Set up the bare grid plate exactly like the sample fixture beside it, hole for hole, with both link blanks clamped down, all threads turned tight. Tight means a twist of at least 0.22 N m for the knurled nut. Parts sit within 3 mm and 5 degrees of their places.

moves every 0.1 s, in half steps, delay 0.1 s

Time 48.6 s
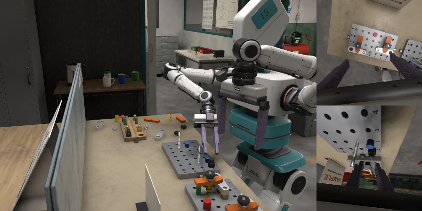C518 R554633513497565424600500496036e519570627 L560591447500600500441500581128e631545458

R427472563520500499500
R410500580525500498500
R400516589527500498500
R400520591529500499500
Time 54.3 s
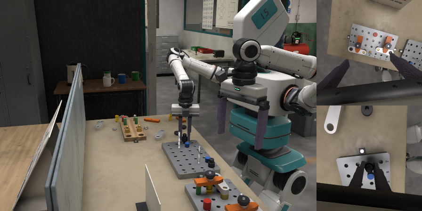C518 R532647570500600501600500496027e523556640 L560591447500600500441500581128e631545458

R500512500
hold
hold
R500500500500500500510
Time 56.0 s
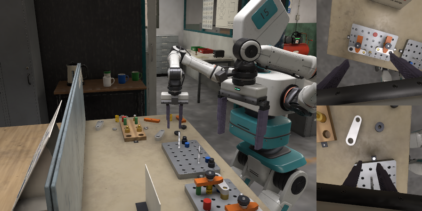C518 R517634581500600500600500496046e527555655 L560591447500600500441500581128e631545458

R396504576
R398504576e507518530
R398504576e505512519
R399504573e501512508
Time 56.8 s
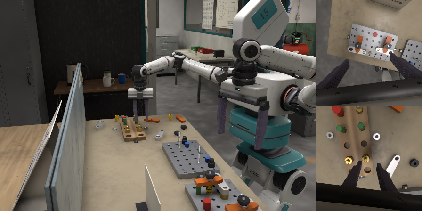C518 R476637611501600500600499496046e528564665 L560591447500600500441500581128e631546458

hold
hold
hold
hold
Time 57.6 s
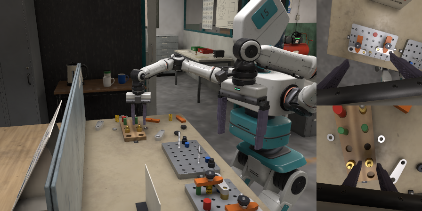C518 R474644612500600500600500496046e527566664 L560591447500600500441500581128e631545458

R500532500
R500526500500500500460
R500514500500500500460
R500504500500500500460
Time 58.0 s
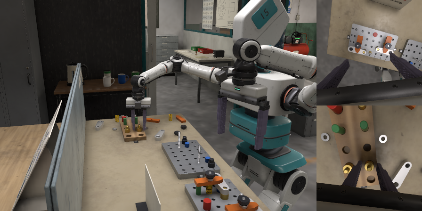C518 R474650612500600500600500496046e526569664 L560591447500600500441500581128e631545458

hold
hold
R500500500500500500472
R500494500
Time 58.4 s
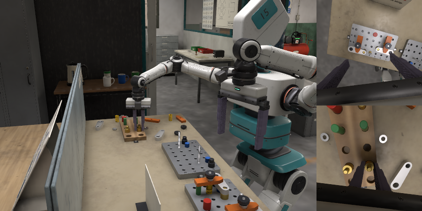C518 R474650612500600500600500496027e526569664 L560591447500600500441500581128e631545458

R500470498
R503440494
R517412483e509462497
R532396467e511454494
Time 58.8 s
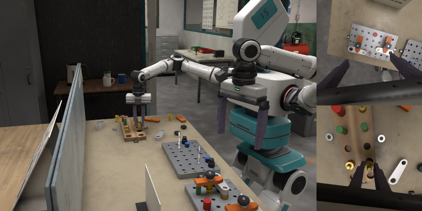C518 R475641611500600500600500496027e527567664 L560591447500600500441500581128e631545458

R552410444e508458487
R571438427e504464478
R583466414e499470469
R588484407e494476463
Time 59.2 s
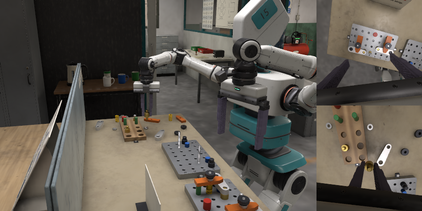C518 R488624598499600501600501496027e529558662 L560591447500600500441500581128e631545458

R588494407e493474454
R588496407e493474446
R589494405e494474436
R591496405e496474428
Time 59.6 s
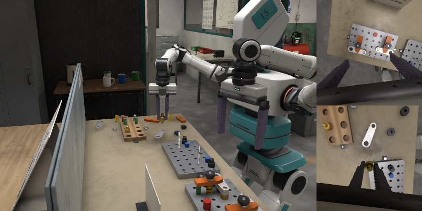C518 R508623577499600501600501496027e527552651 L560591447500600500441500581128e631545458

R591494405e501474423
R588494407e505476418
R588494407e510478413
R588498407e515482407
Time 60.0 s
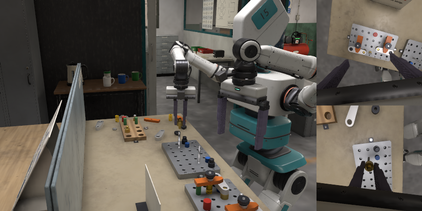C518 R528622557500600501600500496027e528546633 L560591447500600500441500581128e631546458

R586512409e518490404
R581530414e520502406
R564560432e513516419
R544582453
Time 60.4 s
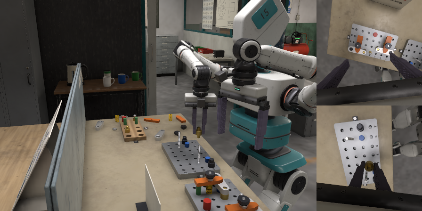C518 R546626538500600501600500496027e532544612 L560591447500600500441500581128e631545458

R522580475
R506562491
R498532500
hold
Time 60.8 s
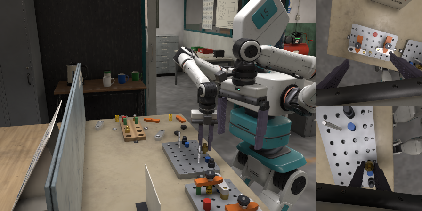C518 R551642533500600501600500496027e532550601 L560591447500600500441500581128e631545458

R500500502
hold
R498502500
R498508500
R500516500
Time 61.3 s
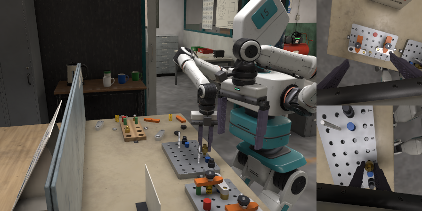C518 R551642533500600500600500496027e532551601 L560591447500600500441500581128e631545458

R500520500
R500522500
R502522500
R500522500
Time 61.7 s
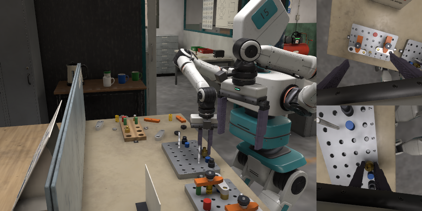C518 R551647533500600500600500496027e531553600 L560591447500600500441500581128e631545458

R500514500
hold
hold
hold
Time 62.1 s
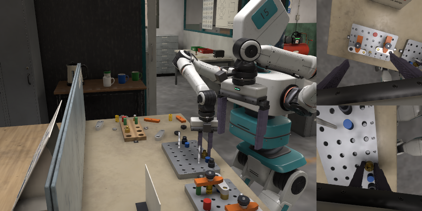C518 R551650533500600500600500496027e531554600 L560591447500600500441500581128e631545458

R500502500500500500510
R500502500500500500509
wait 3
R500500500
R500484500
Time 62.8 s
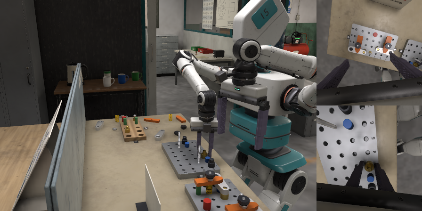C518 R551650533500600500600500496036e531554599 L560591447500600500441500581128e631545458

R500456500
R493424505
R484396514
R465394529500502500510
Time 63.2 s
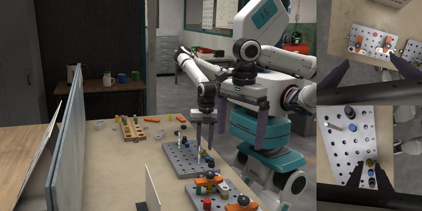C518 R550638534500600500600500496036e532550602 L560591447500600500441500581128e631545458

R444412547e497468568
R423446564e489484577
R408482576
R401508581
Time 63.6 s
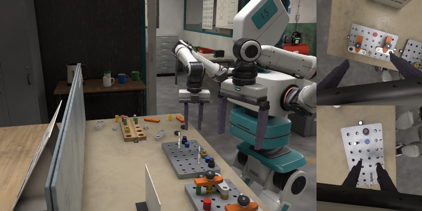C518 R536621545500600499600500495046e531543617 L560591447500600500441500581128e631546458

R401518583
R401518583
R401520583e493524570
R401520583e496522558
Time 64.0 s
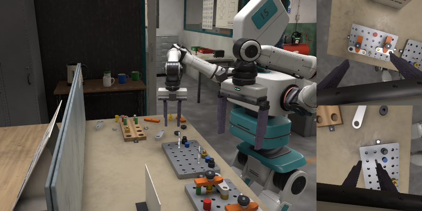C518 R514625563500600499600500495046e526550636 L560591447500600500441500581128e631546458

R400518581
R401518581
R401520583
R401518583
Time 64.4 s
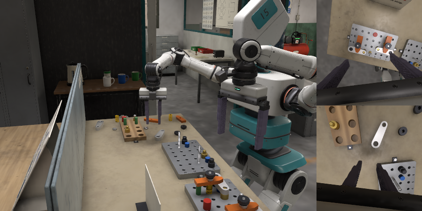C518 R491629582501600500600499495046e525556648 L560591447500600500441500581128e631546458

R401518581
R402518579e495520505
R402520579e491518492
R418522566
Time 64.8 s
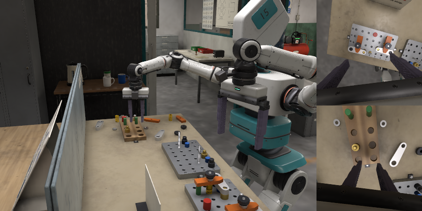C518 R470633600501600500600499495046e524562652 L560591447500600500441500581128e631546458

R444526545
R468522523
R487510508
hold
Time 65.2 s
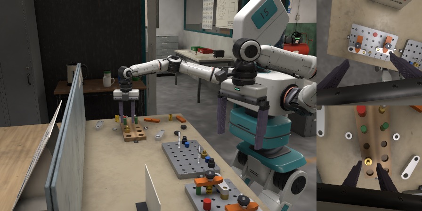C518 R459638609501600500600499495046e522566650 L560591447500600500441500581128e631545458

hold
hold
hold
R498500498
hold
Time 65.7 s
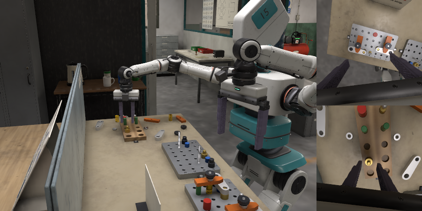C518 R459638609500600500600500495046e522566650 L560591447500600500441500581128e631545458

R500500498
hold
hold
R498518500
R498538500
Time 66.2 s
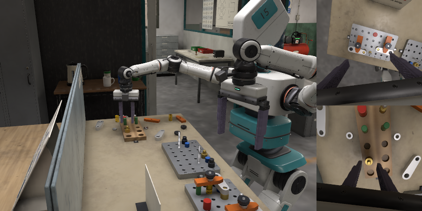C518 R459638608500600500600500495046e522566649 L560591447500600500441500581128e631545458

R498546500
R500540500
R500532500
R500526500500500500460
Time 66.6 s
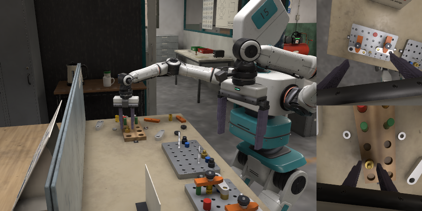C518 R458647608500600500600500495046e521570649 L560591447500600500441500581128e631545458

R500514500500500500460
R500504500500498500460
hold
R500500500500500500473
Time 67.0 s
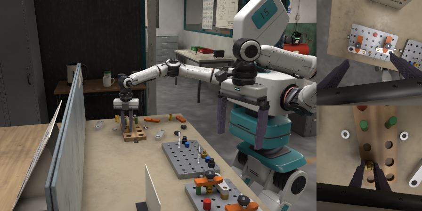C518 R458650608500600500600500496027e520572649 L560591447500600500441500581128e631545458

hold
R500496500
R500476500
R505456495
R530454479
R558460457
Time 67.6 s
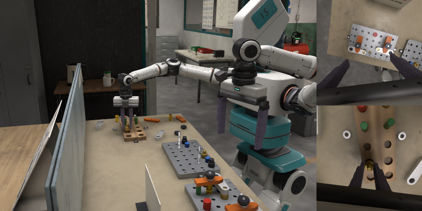C518 R459645608500600500600500496027e521570649 L560591447500600500441500581128e631545458

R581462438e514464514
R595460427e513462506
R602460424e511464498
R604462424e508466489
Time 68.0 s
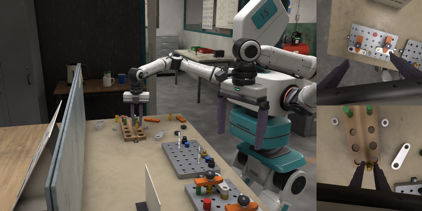C518 R475637595499600500600501496027e524562653 L560591447500600500441500581128e631546458

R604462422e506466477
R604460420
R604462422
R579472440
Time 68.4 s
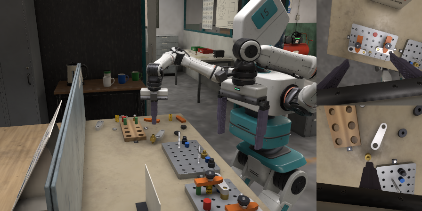C518 R498628579499600500600501496000e525554648 L560591447500600500441500581128e631545458

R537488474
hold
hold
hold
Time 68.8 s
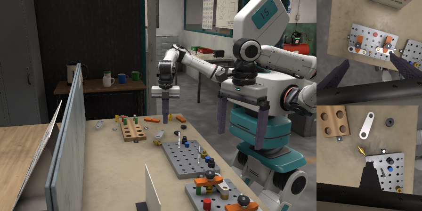C518 R508624571499600500600501496000e526551644 L560591447500600500441500581128e631545458

R495508503508486499540
R490520509518468501540
R482542513528448505540
R475560518535434508540
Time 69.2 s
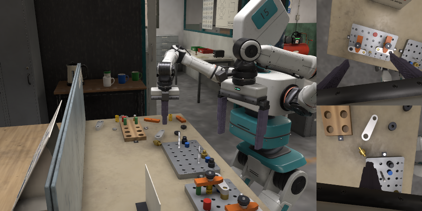C518 R507626572499600507600500507000e525552640 L560591447500600500441500581128e631545458

R470566519536428514526
R469562517534430518500e497508455
R476550510524446516500
R485536506514464512500
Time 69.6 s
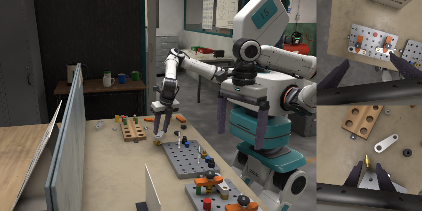C518 R501640576480594528582500557042e523555629 L560591447500600500441500581128e631546458

R493520503507482507500
hold
hold
R500506500
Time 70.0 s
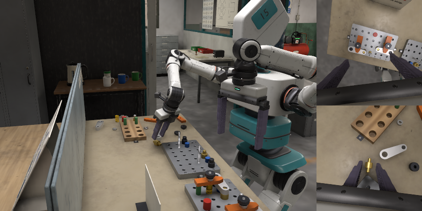C518 R499645577470590530572500570042e523556626 L560591447500600500441500581128e631546458

R500514500
R500526500
R500534500
R500534500
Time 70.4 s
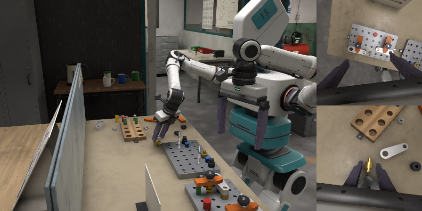C518 R499648577470590530572500569042e522558625 L560591447500600500441500581128e631546458

R500528500
R500518500
R500510500
R500504500
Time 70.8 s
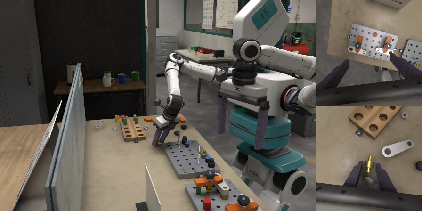C518 R499655577470590530572500569042e521561624 L560591447500600500441500581128e631546458

R500502500
R500500500500500500460
R500500500500500500460
R500500500500500500460
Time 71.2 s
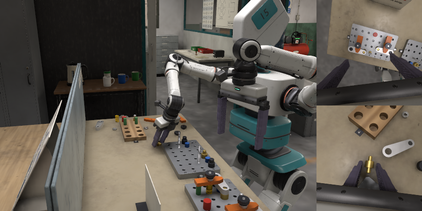C518 R499655577470590530572500569042e521562624 L560591447500600500441500581128e631546458

hold
R500500500500500500470
hold
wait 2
R500470500500502498500
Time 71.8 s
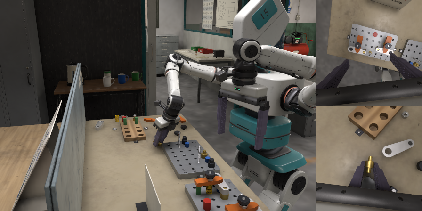C518 R499655577470590530572501570027e521562624 L560591447500600500441500581128e631546458

R498444502496508497500
R490444511486530490500
R482462521473554481500
R474480524461574479500e499510581
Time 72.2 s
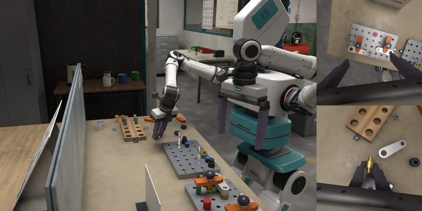C518 R498645578480594527582501557027e522558629 L560591447500600500441500581128e631546458

R467492525454584484500e504518596
R462494524449586492500e513524607
R456494523447586499500e525526618
R451490524448588510500e537528620
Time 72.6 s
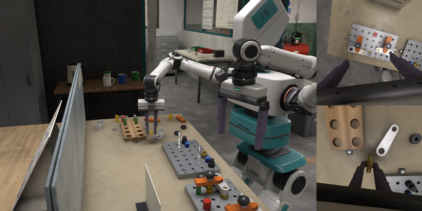C518 R490643584499600496600501496027e523562650 L560591447500600500441500581128e631546458

R447490526450588518500e547524611
R444490529455586525500e549524595
R444490531461582530500e544540578
R446488534468578535500e533546556
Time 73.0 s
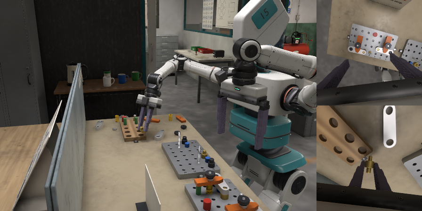C518 R478641590471591469575502434027e532568674 L560591447500600500441500581128e631545458

R447486536474576536500
R449484538479574539500
R448486542487574542500
R450486546493574545500
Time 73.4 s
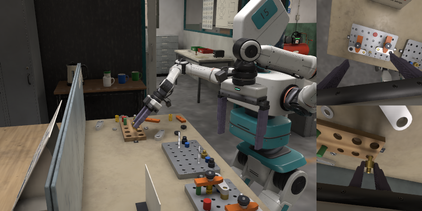C518 R467639598432571482527501404027e536576681 L560591447500600500441500581128e631545458

R454486547498574546500
R460492544501568543500e440512397
R475512528503546529500
R490528514504524515500
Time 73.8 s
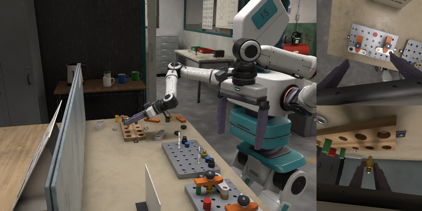C518 R457638607414546521476500403027e525579665 L560591447500600500441500581128e631546458

R499522508
hold
hold
R500508500
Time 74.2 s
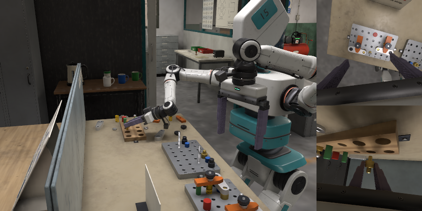C518 R457641609414542527470500405027e522581659 L560591447500600500441500581128e631546458

R498518500
R498524500
R500522500
R500522500
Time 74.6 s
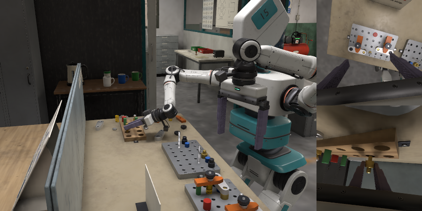C518 R457645609414543527470500405027e522583658 L560591447500600500441500581128e631546458

R502520500
R502512500
R500502500
hold
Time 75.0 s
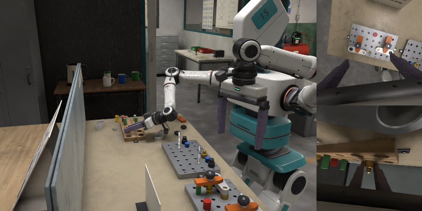C518 R457648609414542527470500405027e522585657 L560591447500600500441500581128e631546458

hold
R500502500500500500510
R500502500500500500509
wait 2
R500484500
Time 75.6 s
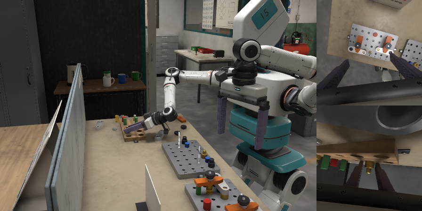C518 R457649609414542527470500405037e522585657 L560591447500600500441500581128e631546458

R500458500500502498500
R497448504493508481510
R499458508482518450500e511448520
R501474506470524426500
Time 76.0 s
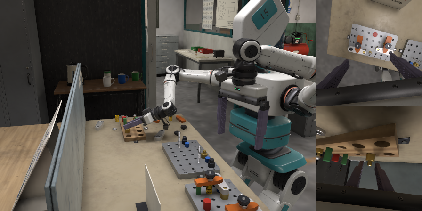C518 R456642609417548529467500405036e523581659 L560591447500600500441500581128e631546458

R504490499461526419500
R509498495458524422500
R509498493458522432500
R509496493461520441500
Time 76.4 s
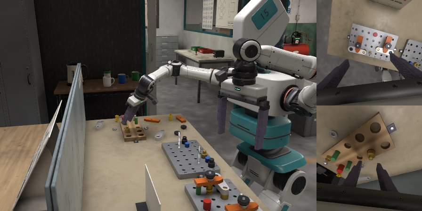C518 R457638610463591521450500413046e523574658 L560591447500600500441500581128e631546458

R505500493469516456500
R503504494478510472500
R502504498490506488500
R502502500498502498500
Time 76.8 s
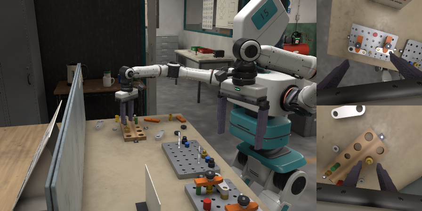C518 R458638608499600500440499420046e521576651 L560591447500600500441500581128e631546458

hold
hold
R498500502500500500500
hold
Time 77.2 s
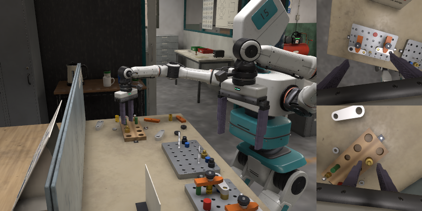C518 R459638608500600499439499420046e520576651 L560591447500600500441500581128e631546458

R500512500
R498532500
R498544502
R500542500
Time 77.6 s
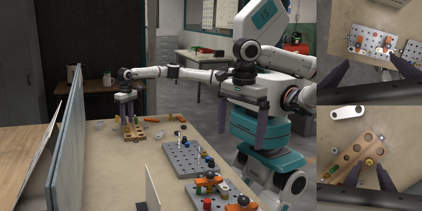C518 R458641608500600499439499420046e520578651 L560591447500600500441500581128e631546458

R500534500
R500528500500500500460
R500520500500500500460
R500508500500500500460
